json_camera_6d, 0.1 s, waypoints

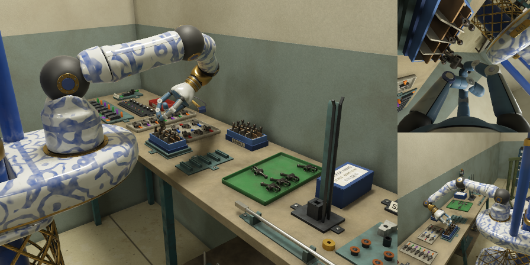R -130 -53 1301, -67 73 -16, -42 -54 -73, 15, tips 0 28 102, 8 4 144, -8 3 143. Base. Camera 539, -4 -93 -37
{"arm": {"position": [-0.130, -0.053, 1.301], "rotation": [0.618, 0.423, -0.663, -0.417, -0.538, -0.732], "gripper": 0.015, "thumb": [0.000, 0.028, 0.102], "index": [0.008, 0.004, 0.144], "middle": [-0.008, 0.003, 0.143]}, "base": [0.000, 0.000, 0.000]}

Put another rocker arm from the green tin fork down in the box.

{"arm": {"position": [-0.129, -0.050, 1.302], "rotation": [0.616, 0.424, -0.664, -0.426, -0.530, -0.733], "gripper": 0.000, "thumb": [0.000, 0.028, 0.102], "index": [-0.002, 0.003, 0.138], "middle": [0.003, 0.002, 0.137]}, "base": [0.000, 0.001, 0.000]}
